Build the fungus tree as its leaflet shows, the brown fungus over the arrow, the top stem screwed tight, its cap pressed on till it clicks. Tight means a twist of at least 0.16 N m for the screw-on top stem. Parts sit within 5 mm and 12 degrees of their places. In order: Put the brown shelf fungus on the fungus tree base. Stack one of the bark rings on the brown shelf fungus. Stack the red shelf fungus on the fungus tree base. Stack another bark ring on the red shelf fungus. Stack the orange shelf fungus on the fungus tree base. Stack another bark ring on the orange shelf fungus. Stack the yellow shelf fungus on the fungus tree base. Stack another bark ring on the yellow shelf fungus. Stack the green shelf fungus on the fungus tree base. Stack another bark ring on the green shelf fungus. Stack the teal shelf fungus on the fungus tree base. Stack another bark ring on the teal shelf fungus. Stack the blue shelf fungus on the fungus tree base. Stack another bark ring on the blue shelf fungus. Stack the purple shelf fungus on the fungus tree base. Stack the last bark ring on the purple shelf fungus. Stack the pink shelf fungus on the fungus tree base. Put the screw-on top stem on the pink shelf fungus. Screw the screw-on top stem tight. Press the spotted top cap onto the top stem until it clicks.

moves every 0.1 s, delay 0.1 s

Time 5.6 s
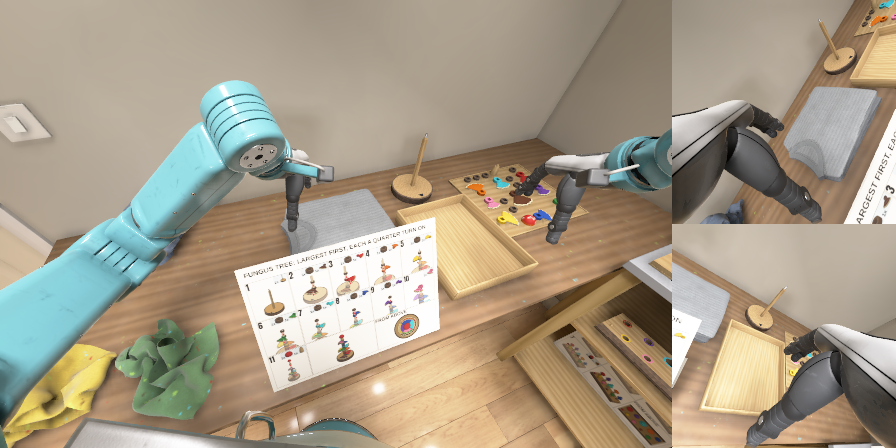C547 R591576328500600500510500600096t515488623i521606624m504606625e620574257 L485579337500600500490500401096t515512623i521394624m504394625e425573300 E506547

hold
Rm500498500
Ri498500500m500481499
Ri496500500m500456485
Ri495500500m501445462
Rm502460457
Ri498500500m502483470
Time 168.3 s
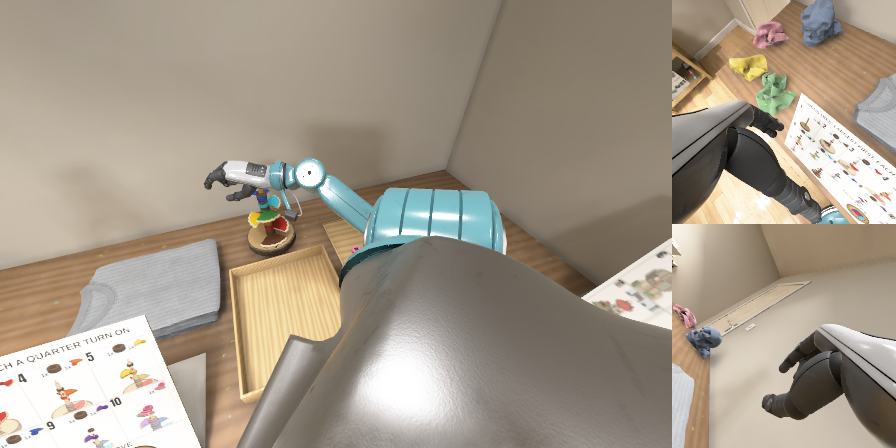C543 R438586370423560523436425484022t515521625i515573626m506543574e545598327 L367555241542586528588453512096t515512623i521394624m504394625e409542185 E429543

R574501538514516495500e531500473
R576499535510514491500e523500477
R577499528507513488500e519499478
R578501514505511488500e519499474
R577503498503508488500e518500468
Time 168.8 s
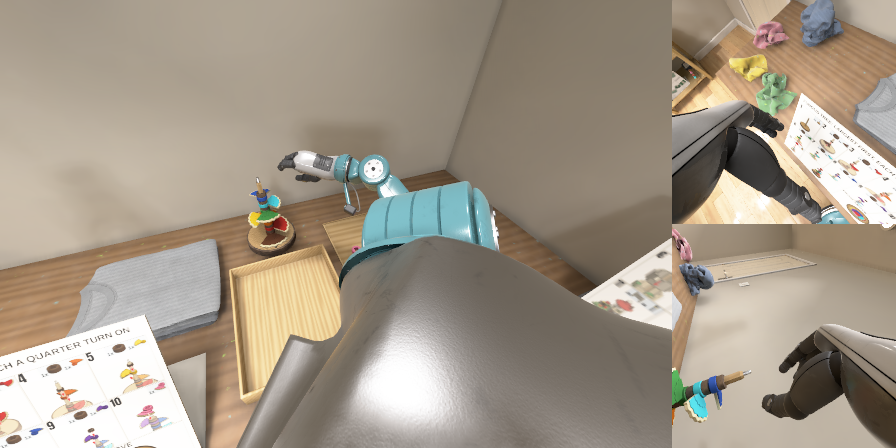C544 R478586389440556557425436484022t515521625i515573626m506543574e562598313 L367555241542586528588453512096t515512623i521394624m504394625e409542185 E429543

R574505485501506487500e517500465
R571505478500504487500e516498465
R568504474500504486500e515496465
R564503471499504486500e513494467
R559502468499503486500e511493468
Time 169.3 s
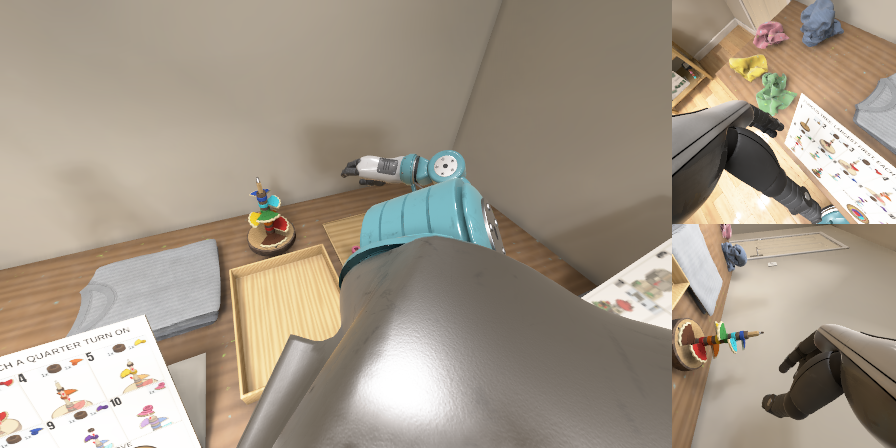C543 R518587383461565566411456491022t515521625i515573626m506543574e571597295 L367555241542586528588453512096t515512623i521394624m504394625e409542185 E429543

R553500467498503486500e510492471
R547499468498503486500e508492473
R542499469498502487500e507492476
R536499470497502489500e505493478
R530498472497502490500e504493481
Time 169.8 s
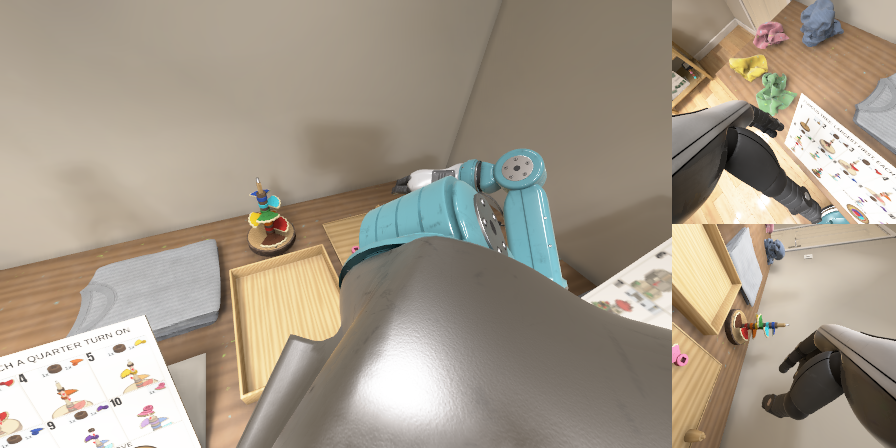C543 R546587367483572567402480497022t515521625i515573626m506543574e576593279 L367555241542586528588453512096t515512623i521394624m504394625e409542185 E429543

R525498476497502491500e503493484
R520498480497501493500e503494487
R515498484498501495500e502496490
R511499488498501496500e501497493
R506499493
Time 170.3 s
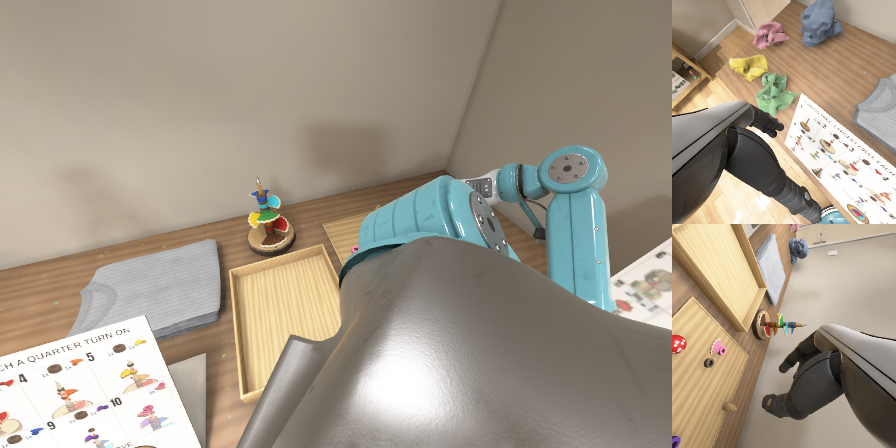C543 R559586355496576565400495500022t515521625i515573626m506543574e577590271 L367555241542586527588453512096t515512623i521394624m504394625e409542185 E429543

hold
hold
hold
R504501509t500498500i500501500
R509501520
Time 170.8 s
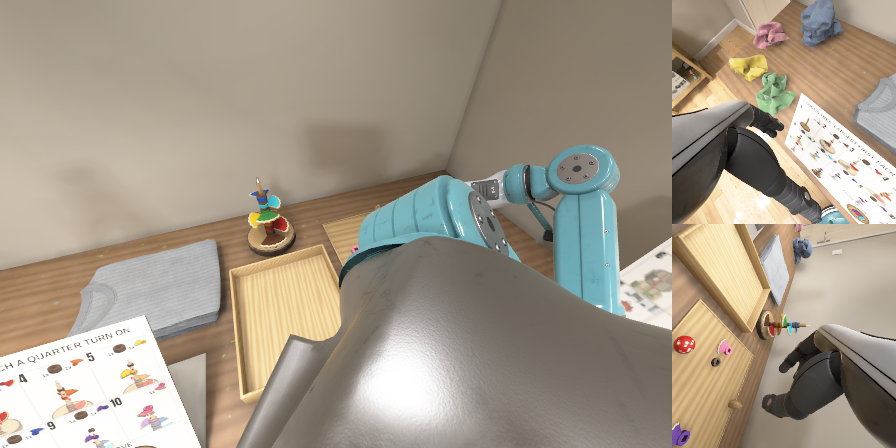C543 R561586353498577564400497501022t515521625i515573626m506543574e578590270 L367556241542586527588453512096t515512623i521394624m504394625e409542185 E429543

R515502535500500499500t500499500
R519503546
R523504554
R524505557
R524509558
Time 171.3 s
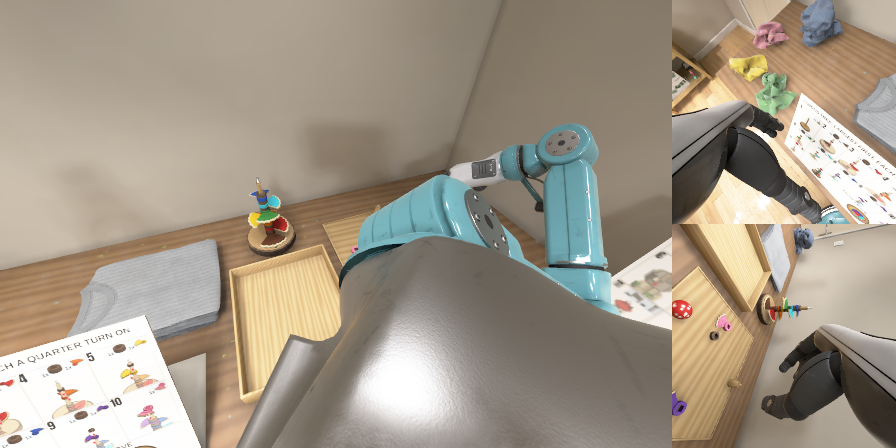C543 R571587375498577564400497500024t515520624i515574626m506543574e583585286 L366556241542586527588453512096t515512623i521394624m504394625e409542185 E429543

R523516554
R518527542
R512537527
R505548509
R500557496
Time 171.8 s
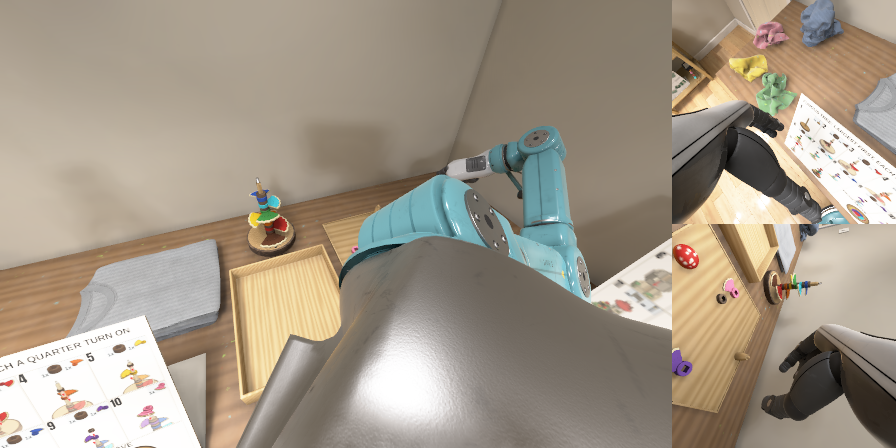C544 R580600397498577564400497500024t515520624i515574626m506543574e583580305 L366556241542586527588453512096t515512623i521394624m504394625e409542185 E429543

R495560486
R493560481
R492557483
R493553489
R495540498
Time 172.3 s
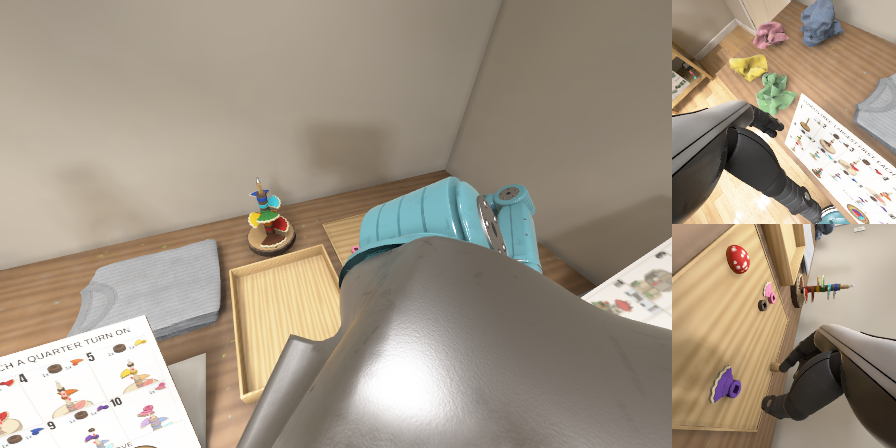C543 R577631390499576564400498501024t515520624i515574626m506543574e575593298 L366556241542586527588453512096t515512623i521394624m504394625e409542185 E429543

R498526503
R500512504
hold
hold
hold
hold
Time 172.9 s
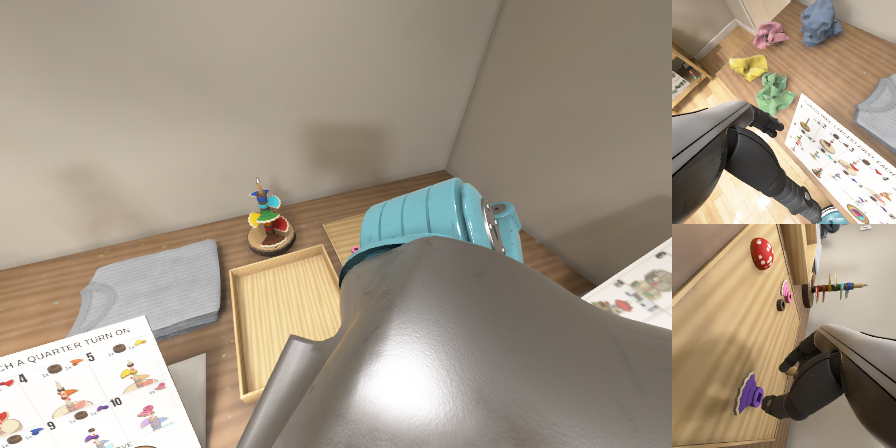C543 R576641391499577564400498501024t515520624i515574626m506543574e571596300 L366556241542586527588453512096t515512623i521394624m504394625e409542185 E429543

hold
hold
R501500500
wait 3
R499505506
R499510512
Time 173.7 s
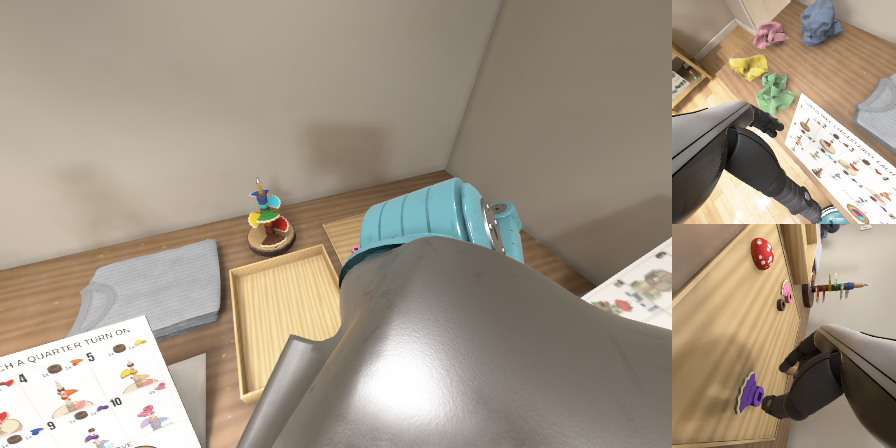C543 R576641391499577564400498501024t515520624i515574626m506543574e572595300 L366556241542586527588453512096t515512623i521394624m504394625e409542185 E429543

R499516519500501500500
R499519522
R499517519
R500513514t500503500i500496500
R500510510t500506500i500493500
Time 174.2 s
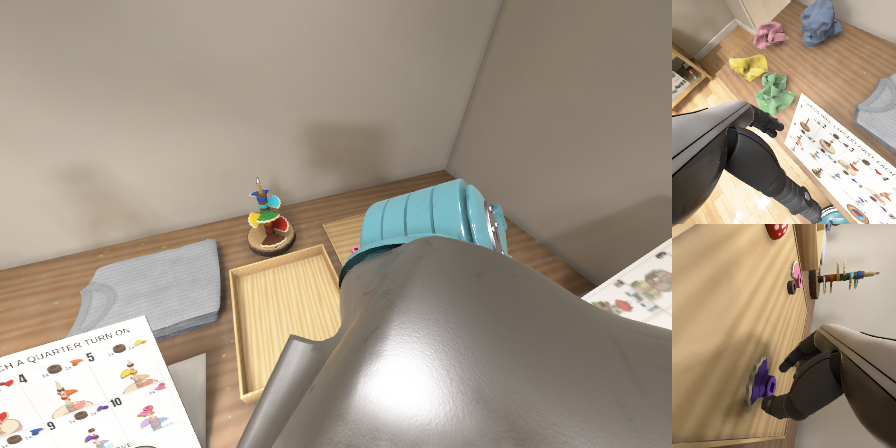C544 R576649400499577564400497502024t515520624i515574626m506543574e569593311 L366556241542586527588453512096t515512623i521394624m504394625e409542185 E429543

R500507507i500493500
R500504503t500505500i500493500
Rt500504500i500495500
Rt501504499i501494498
Rt501512497i502486496m500500497
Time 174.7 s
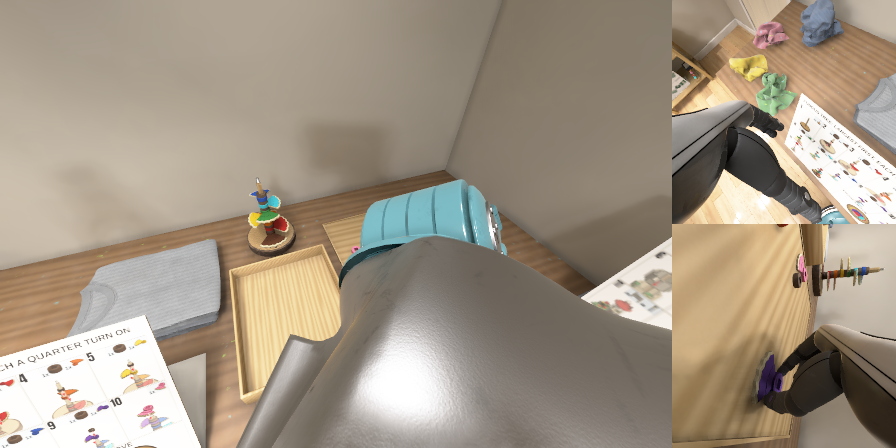C543 R576652402499576564400498502015t515525625i515567626m506543574e568592317 L366556241542586527588453512096t515512623i521394624m504394625e409542185 E429543

Rt502520494i503479493
Rt502521493i503479493m500500497
Rt502519494i502482494m500500497
Rt501512497i501489497m500500497
Rt501509498i501491497m500500497
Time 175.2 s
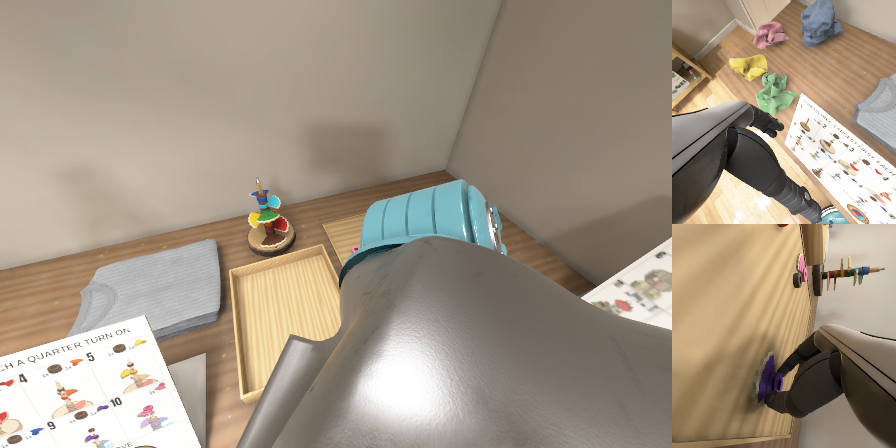C543 R576652402500577564400498502013t515526624i515565625m506544570e568592316 L366556241542586527588453512096t515512623i521394624m504394625e409542185 E429543

Rm500500497
R500499500m500500497
R499492501m500500497
R497483503
R491473508500501500500m500501498
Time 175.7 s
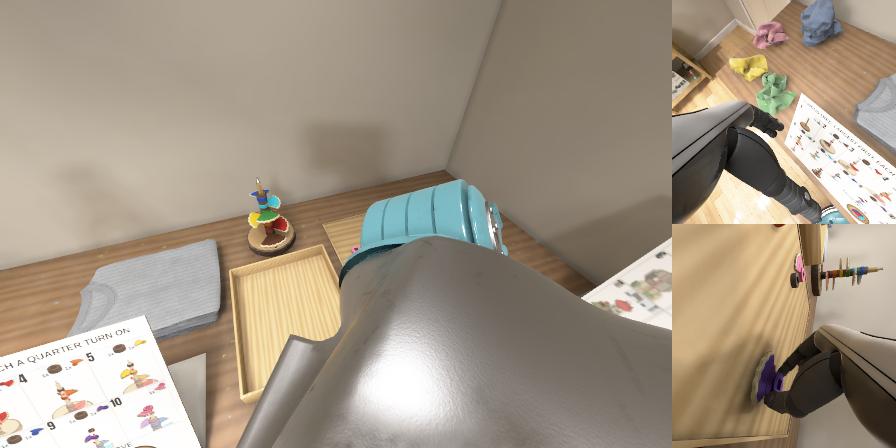C543 R575650403500577564400498502014t515526624i515566625m507544565e568592316 L366556241542586527588453512096t515512623i521394624m504394625e409542185 E429543

R483465514500502500500
R472461522500507500500
R463461529500512500500t501511498i502489498m500501499e490508501
R455463532500517501500t501513497i502487497
R451465532501521501500t501511497i502489497
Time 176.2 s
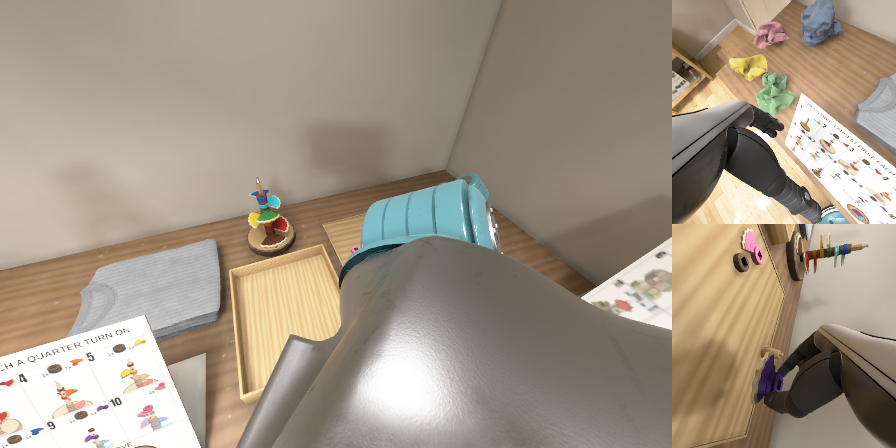C543 R562631413508577563401499515014t515526624i515566625m507545563e567594314 L367555241542586527588453512096t515512623i521394624m504394625e409542185 E429543

R448465527501523500500e479510511
R446464521501523500500e473510515
R444464515500524501500t501510498i501491498e467509519
R443464511500524501500e461506523
R443464507501524500500t501511497i501490497e456503526
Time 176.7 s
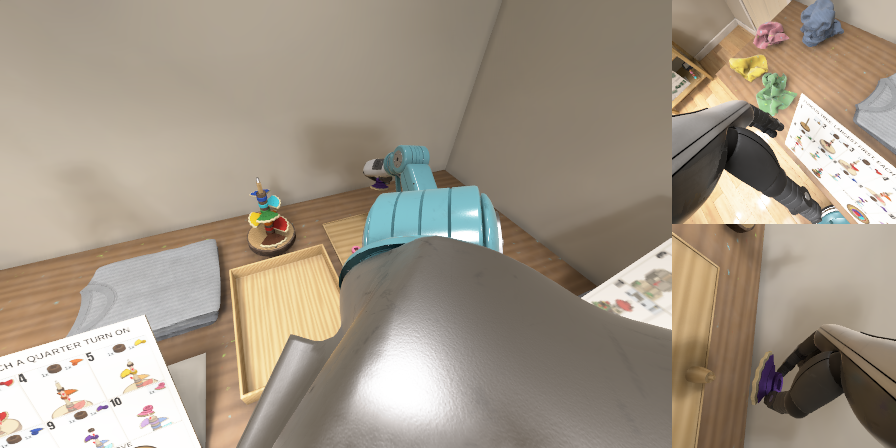C543 R535612424533577555415498553014t515526624i515566625m507545563e555598320 L367555241542586527588453512096t515512623i521394624m504394625e409542185 E429543

R443465503501523500500t501509498i501490497e453498528
R442468498500524500500
R442470493500524500500t501512497i502488497
R441474488501524500500t501514496i502486496
R440478484500523500500t502517496i503484496
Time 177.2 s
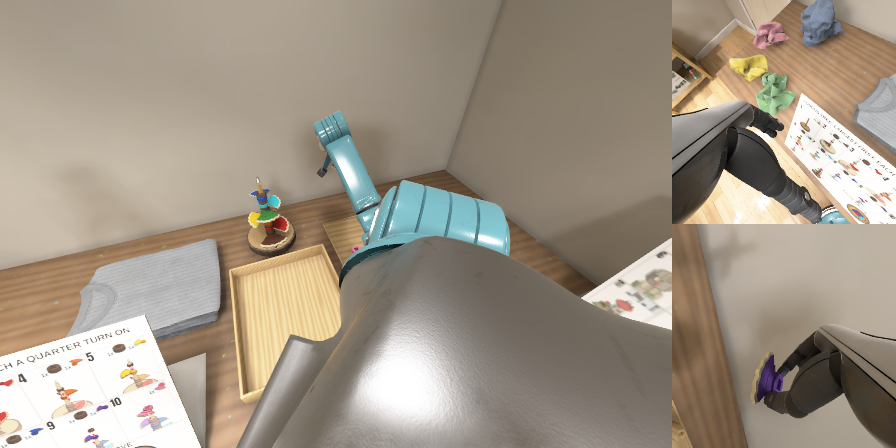C543 R505595423553577536445498584014t515526624i515565625m507545563e530596335 L367555241542586527588454512096t515512623i521394624m504394625e409542185 E429543

R439482481500523500500t502518495i503482494
R440486478500523500500t502520494i503480493
R441490474500522500500t502521493i503479492
R442492472501520500500i503479493
R445494471501515500500e440479481
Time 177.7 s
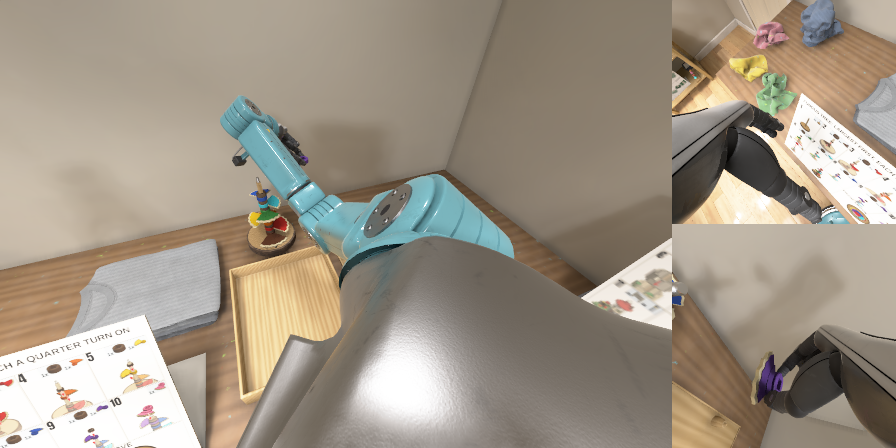C543 R474587410563576512485498599013t515527624i516565625m507545563e499586340 L367555241542586527588454512096t515512623i521394624m504394625e409542185 E429543

R450495472500509500500e444483473
R462498477500504500500t502518495i503482494e459488475
R476500484t501511498i502488497e475493482
R489500493t501508498i501490497e488497491
Rt501509498
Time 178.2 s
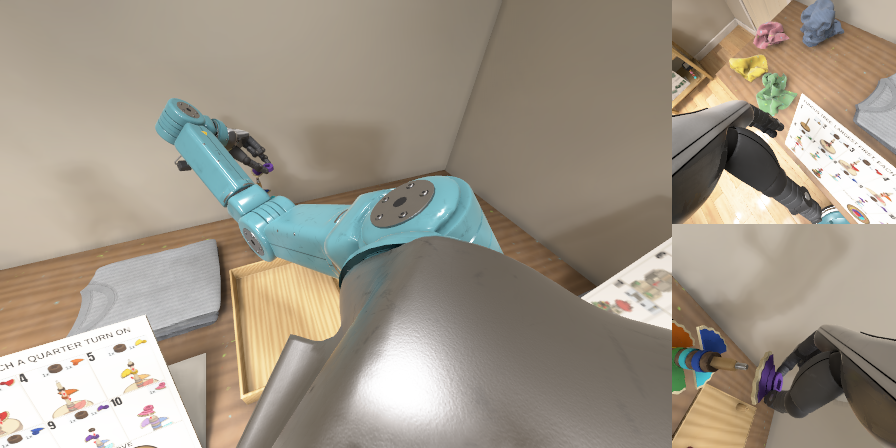C543 R454586398564576504497497600014t515526624i516565625m507545563e475578329 L367555241542586527588453512096t515512623i521394624m504394625e409542185 E429543

Ri501491498
hold
R499501500
R492502498500499500500
R484503497500497500500
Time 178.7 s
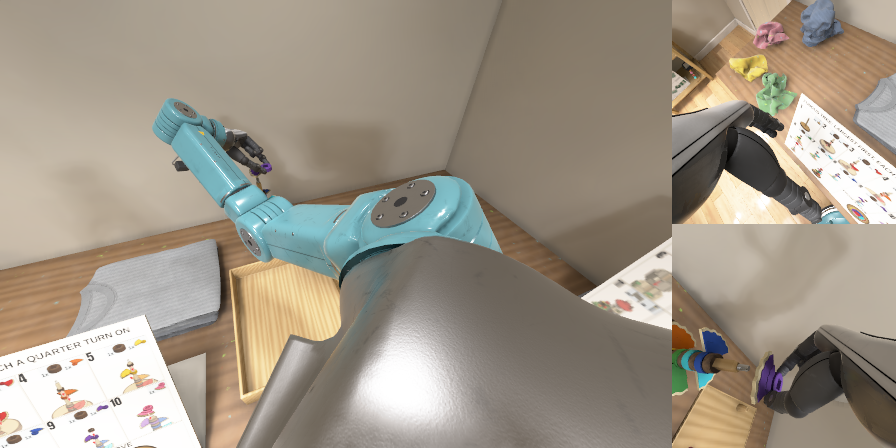C543 R453586398564576504497497600014t515526624i516566626m507545563e474577329 L367555241542586527588453512096t515512623i521394624m504394625e409542185 E429543

R482507497500496500500
R485511497500496500500
R492513498
R497514500
R499513500
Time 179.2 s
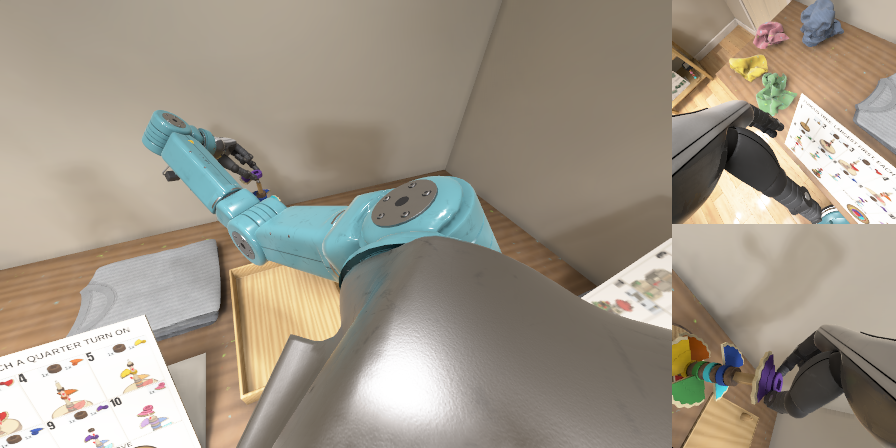C543 R447591397564576508492497600014t515526624i516566626m507545563e471577326 L367555241542586527588453512096t515512623i521394624m504394625e409542185 E429543

R500513500
R500513500
R500513500
R500515500
R500517500t501507498i501493498
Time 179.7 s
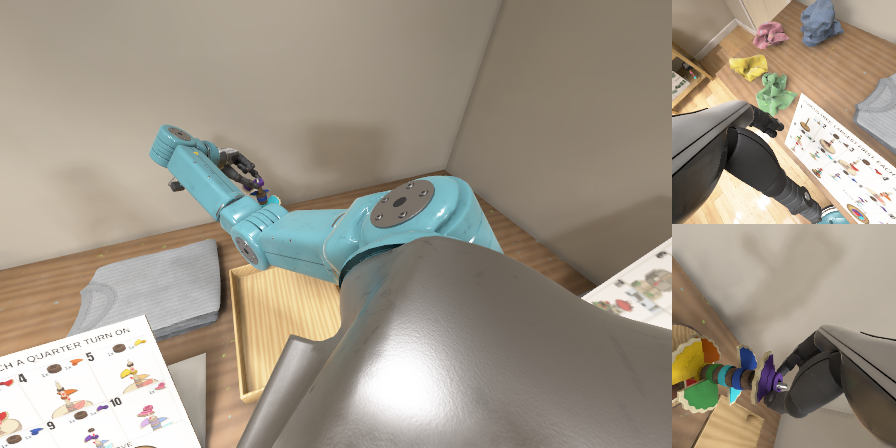C543 R446598397564576508491497600014t515526624i516566626m507545563e472579325 L367555241542586527588453512096t515512623i521394624m504394625e409542185 E429543

R500516500t500503500i500498500
R500513500t500499500i500501500
R500507500t500499500i500501500
Rt500498500i500502500
Rt500498500i500502500
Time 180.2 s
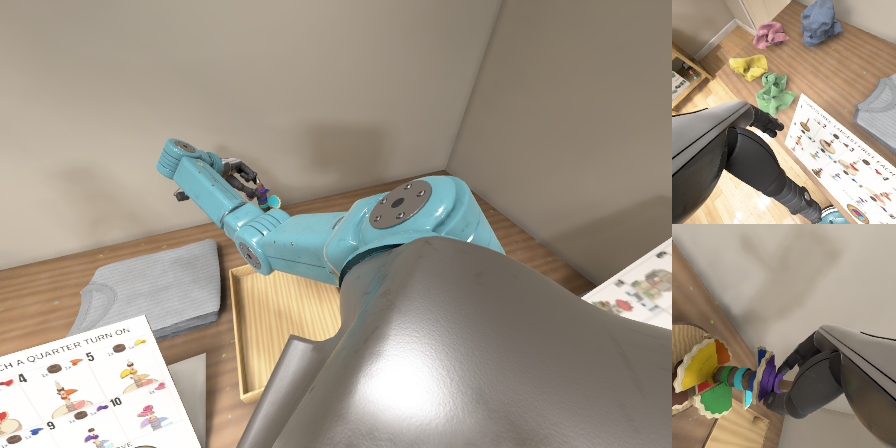C543 R446604397564576508491497600017t515524624i516567626m507545563e473581325 L367555241542586527588453512096t515512623i521394624m504394625e409542185 E429543

Rt500494500i500506500m500499502
Rt500496500m500499505
Rt500498500m500500506
R500498500t500501500i499500499m500500506
R500490500m500500505
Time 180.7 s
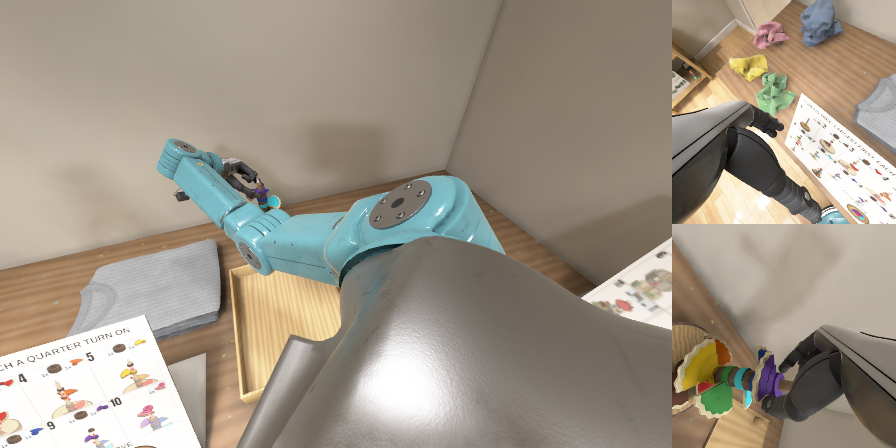C543 R446604397564576508491497600024t515520624i515573626m507545568e473581325 L367555241542586527588453512096t515512623i521394624m504394625e409542185 E429543

R500480501i500499500m500499505
R500467501m500500502
R503460500500499501500m500500502
R514464498499497503500
R527474497499494505500e512517498
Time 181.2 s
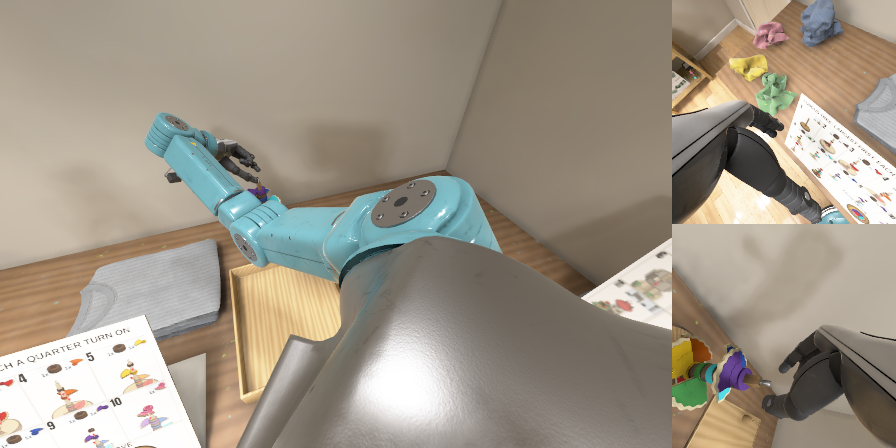C543 R447589397563577509490497599022t515521624i515572626m507544574e472578326 L367555241542586527588453512096t515512623i521394624m504394625e409542185 E429543

R540488496498489509500e515530486
R550498495497485513500e519535481
R559507495495482516500
R565514496493478519500
R568521497491476520500
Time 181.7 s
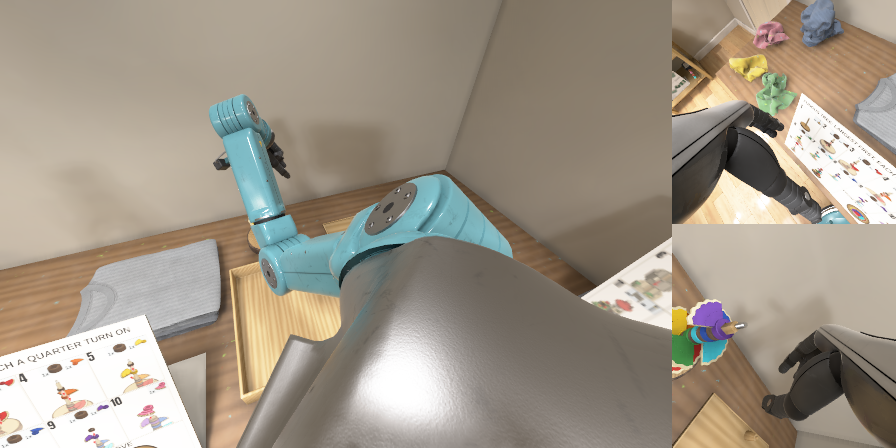C543 R471587395540590517465498594022t515521624i515572626m507544574e482592321 L367555241542586528588453512096t515512623i521394624m504394625e409542185 E429543

R567527497489475519500
R563532497487475518500e536509513
R560537498485475518500e539504519
R555540500484476516500e557504520
R550540500484477514500e575504516
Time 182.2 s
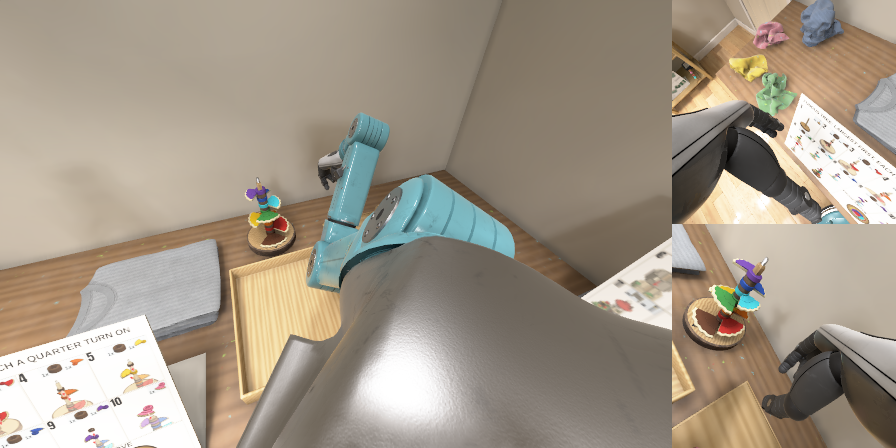C543 R503604393501600504428498569022t515521624i515572626m507544574e501600325 L367555241542586528588453512096t515512623i521394624m504394625e409542185 E429543

R547538500484478512500e578498512
R543537499484480510500e568489511
R538537500485481509500e560480513
R536541497487484507500e554477511
R536545494490488505500e547475508
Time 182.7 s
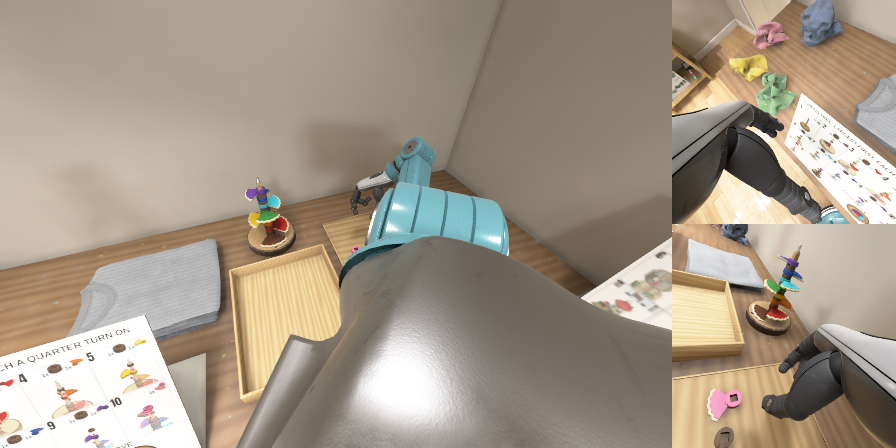C543 R525625392487595473407497537022t515521624i515572626m507544574e537597332 L367555241542586528588453512096t515512623i521394624m504394625e409542185 E429543

R529541492494493502500e531482504
R516531491e514494499
R506519493e503503496
R501508497e500503497
hold
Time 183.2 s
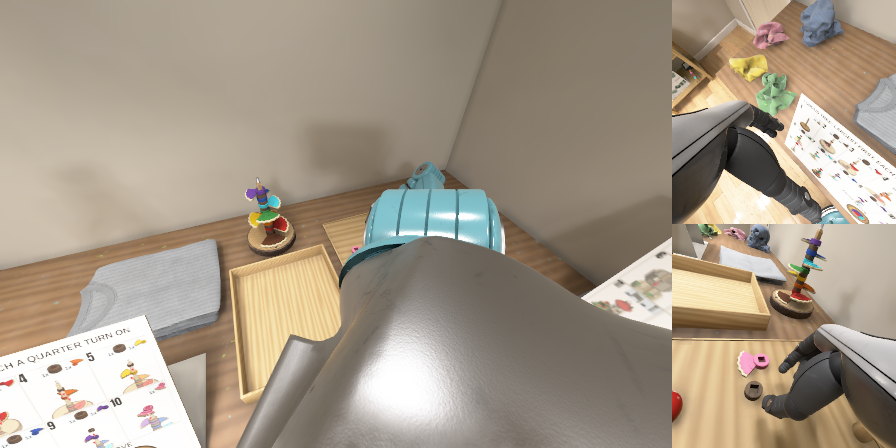C543 R536641388487593465404497529022t515521624i515572626m507544574e551590334 L367555241542586528588453512096t515512623i521394624m504394625e409542185 E429543

hold
R500502498
R498509494499500500500
R496516489
R495520487
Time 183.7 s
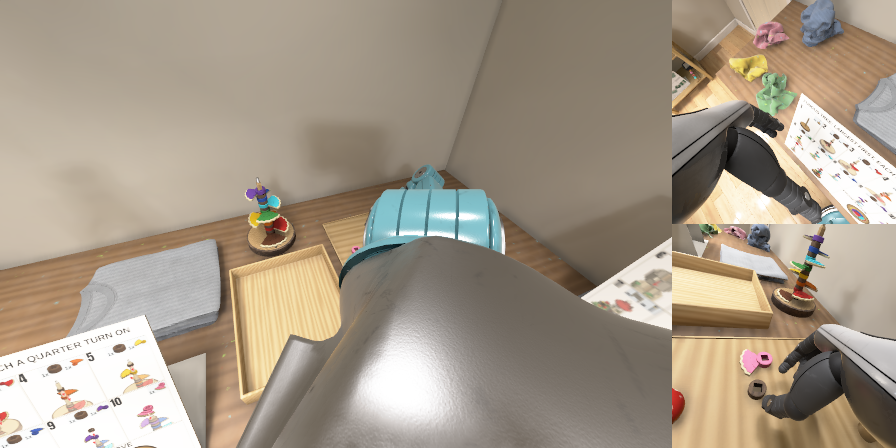C543 R535643387487592464404497529022t515521624i515572626m507544574e551591333 L367555241542586527588453512096t515512623i521394624m504394625e409542185 E429543

R496521488t500502500i500497500
R497517491t500508500i500494500
R498512494t500510500
R499506497t500504500i500494500
Ri500494500
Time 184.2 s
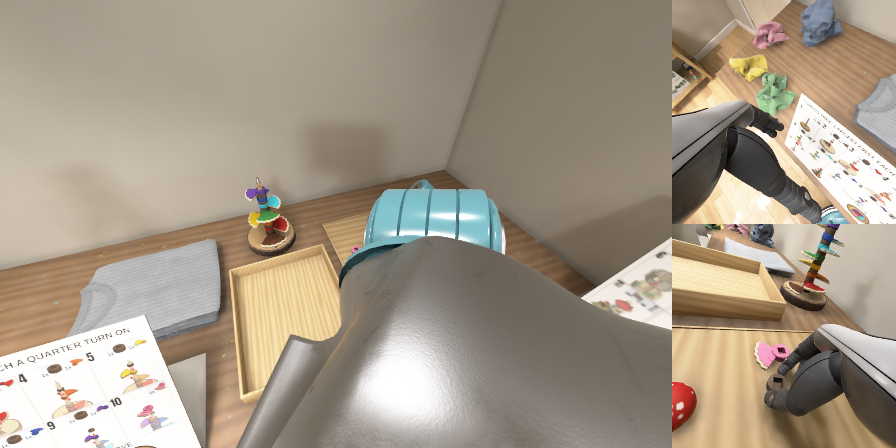C543 R533651382487593464404497529013t515528624i515568626m507544574e550596328 L367555241542586527588453512096t515512623i521394624m504394625e409542185 E429543

Rt500502499i500495499
R500502499t501507498i501493497m500500497
Rt501511498i501491497
Rm500500497
Rt501510498m500500497
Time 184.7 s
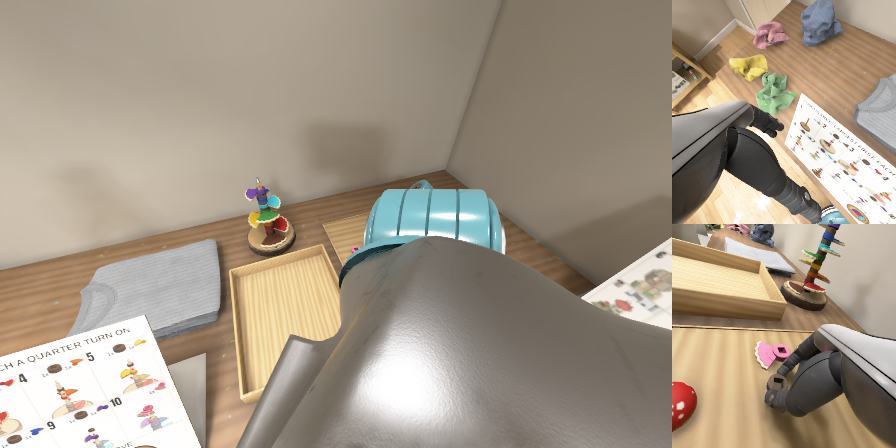C543 R533651382487593465404498529012t515528624i515565625m507544572e550596328 L367555241542586527588453512096t515512623i521394624m504394625e409542185 E429543

Rm500500497
R499501499i502491498m500500497
R499493499
R500483499m500500497
R500468501t500506498i500494498m500500497e512498494
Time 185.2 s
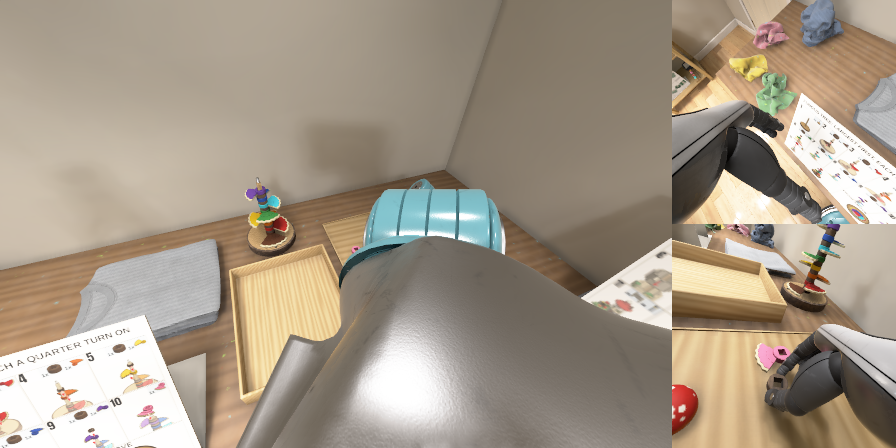C544 R533649381487593464404498529011t515528624i516565625m507544568e550596327 L367555241542586527588453512096t515512623i521394624m504394625e409542185 E429543

R499455501t500504499i500497499m500500497e522492494
R498443501500500500500i500496499m500500499e530484496
R497436501t501505499i501495499e534476500
R493433502t501507499i501493499e535468505
R487434503t501508498i501492498m500501499e530463510
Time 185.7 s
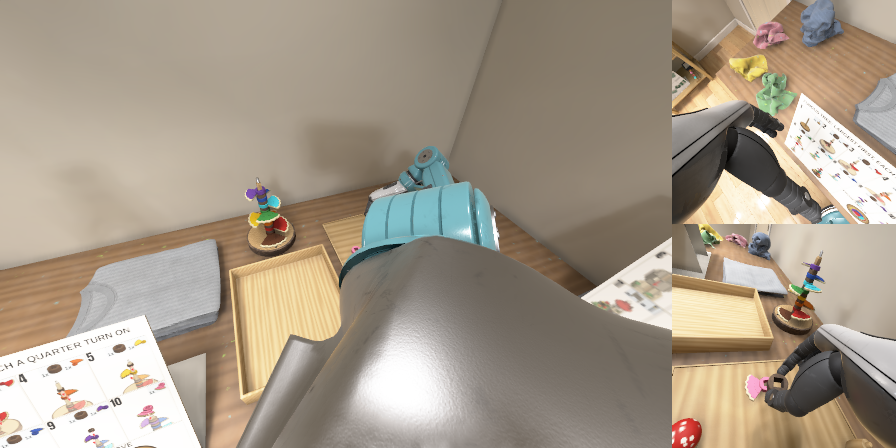C543 R532622382488593465404498529012t515528624i516566625m507544565e562590325 L367555241542586527588453512096t515512623i521394624m504394625e409542185 E429543

R477437505t501509498i501491498e521462515
R468442507499502501500i501490497e508469519
R459450509499510501500m500500499e499482516
R452459511500520501500
R446471511500530501500i501492498e491504506
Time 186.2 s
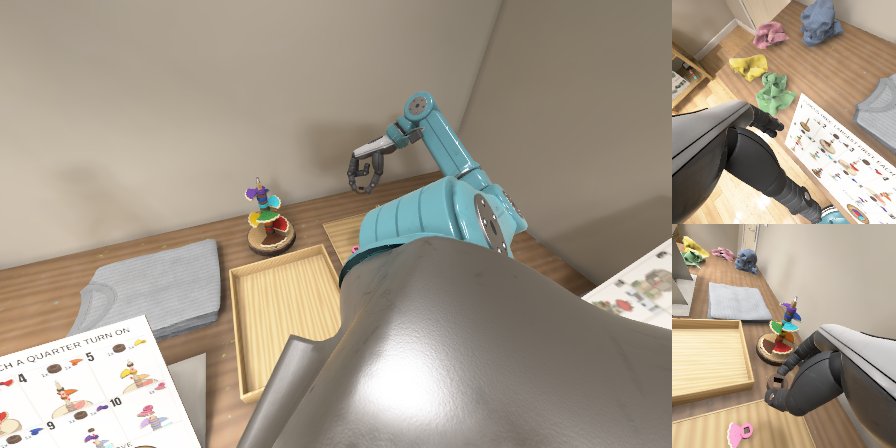C543 R516592385484593466407498538012t515528624i515565625m507545563e570574333 L367555241542586527588453512096t515512623i521394624m504394625e409542185 E429543

R442480511500537501500t500510498i501491498e490507504
R439488512501540500500
R437494513501541500500
R436498512501541501500
R437500512501539501500
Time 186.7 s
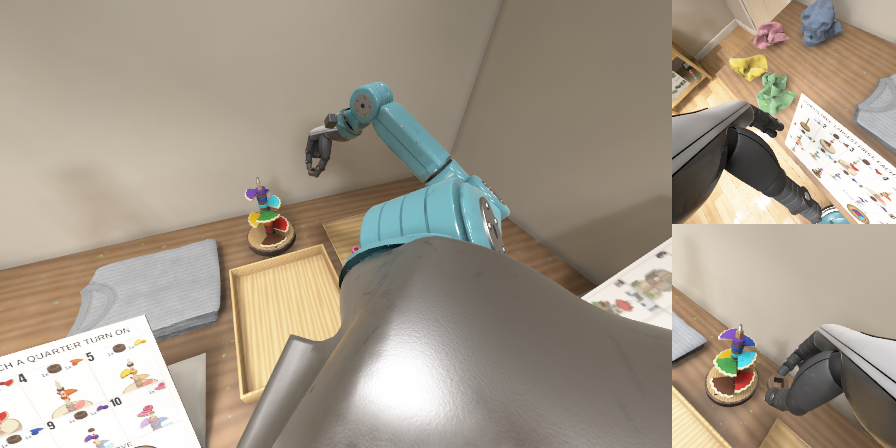C543 R484584392467593483451499587011t515529624i515566625m507545563e565573338 L367555241542586527588454512096t515512623i521394624m504394625e409542185 E429543

R440502511501534501500
R447503511501527501500
R461503509502516501500
R474503507
R488502504501502500500
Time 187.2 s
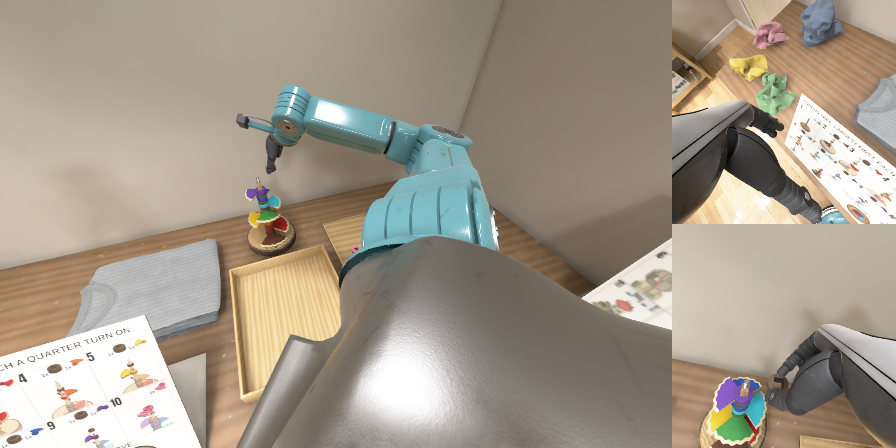C543 R458586397462593500495498600011t515529624i515566625m507545563e549555354 L367555241542586527588453512096t515512623i521394624m504394625e409542185 E429543

hold
R500500501t501507498i502492498
R500500501t500504499i501495499
R498501500t500503499i501496499m500500502
R490502498m500499502
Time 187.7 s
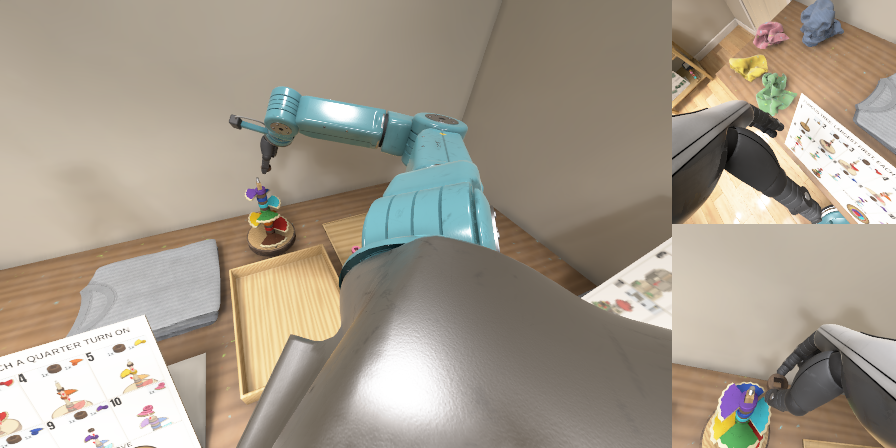C543 R455586398462593501496498600012t515528624i515566625m507545563e546551356 L367555241542586527588453512096t515512623i521394624m504394625e409542185 E429543

R483502497m500499503
R483506497
R487511497
R493514498
R497513499
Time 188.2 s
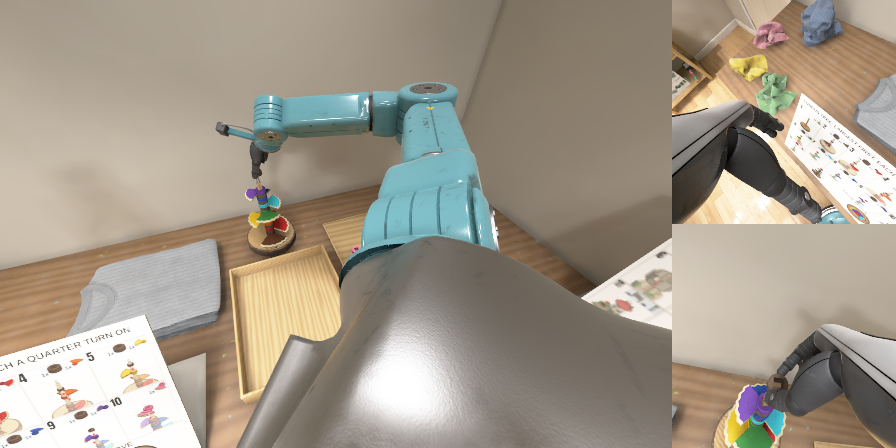C543 R448589397463593501496497600012t515528624i516566625m507544566e540539359 L367555241542586527588453512096t515512623i521394624m504394625e409542185 E429543

R499513500
R500513500
R500513500500499500500
R500513500t500503499i500497499
R501514500t500501500i500499500
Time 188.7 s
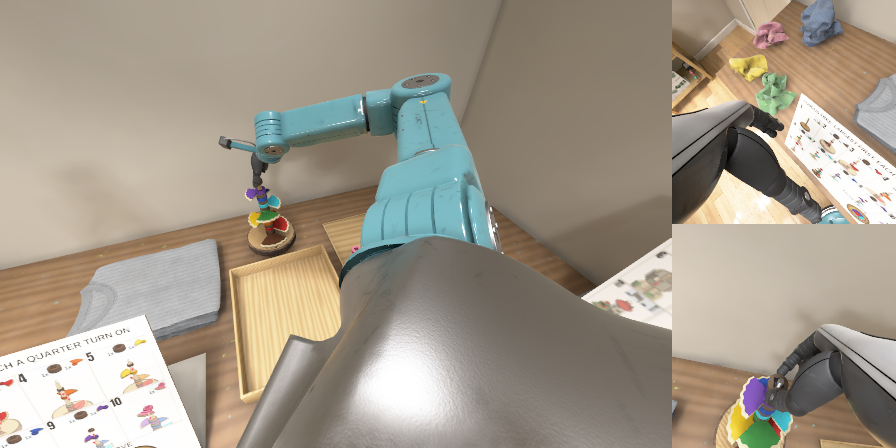C543 R448596397462593501495498600012t515528624i516566625m507544566e538537359 L367555241542586527588453512096t515512623i521394624m504394625e409542185 E429543

R500512500t500499500i500501500
R500507500t500499500i500501500
R500503500t500498500i500502500
Rt500497500i500503500
Rt500495500i500505500m500500501
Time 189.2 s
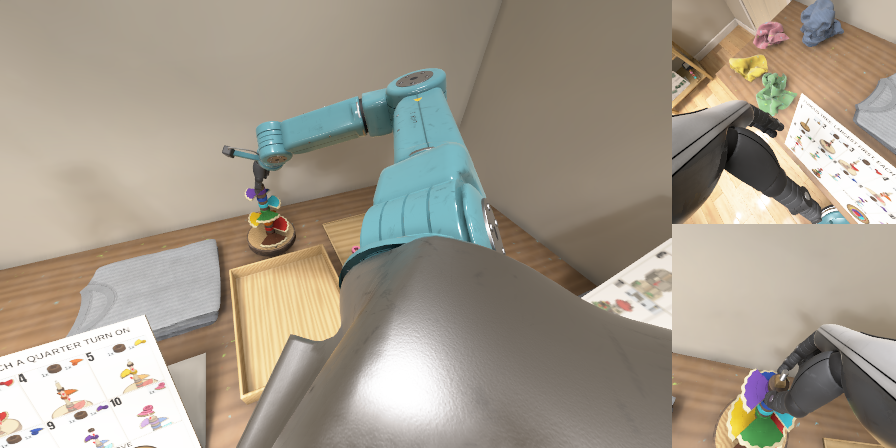C543 R448601397462593501495498600015t515526624i515568625m507544566e536536359 L367555241542586527588453512096t515512623i521394624m504394625e409542185 E429543

Rm500500504
Rm499500506
R501499500t501498500i500502500m499500505
R507493501m500500504
R513487501m500500502
